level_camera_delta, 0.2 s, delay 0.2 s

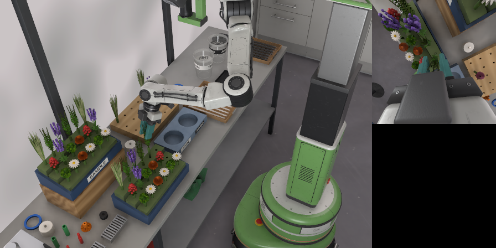R -222 1191 1167, -27 94 -22, -63 0 77, 28. Base. Camera 2192, -3 70 71, 100 5 0

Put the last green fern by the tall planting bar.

R499510498501501499498 B500500500
